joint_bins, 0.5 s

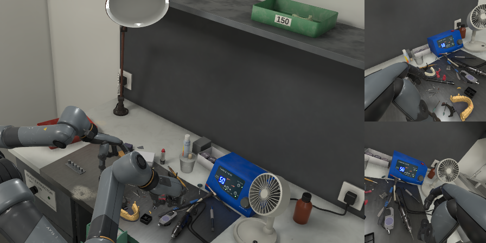R joints -4 65 -11 131 22 -81 81, 511 -366 145, 14 4 -99, 79 -61 9, 8, tips 17 29 108, 25 63 109, 6 44 75, -13 40 67. L joints 39 20 -52 110 21 -75 71, 531 -111 139, -7 -38 -92, -99 16 1, 86, tips 17 5 123, 28 -98 125, 6 -98 125, -13 -40 67. Torso joints 672. Camera -270 -986 1044, 68 52 -52, 64 -77 7

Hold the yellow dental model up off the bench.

128 128 128 128 128 128 128 20 128 128 128 128 128 128 128 128 128 128 128 128 110 109 104 111 99 159 142 229 128 128 128 128 128 128 128 128 128 128 128 128 128
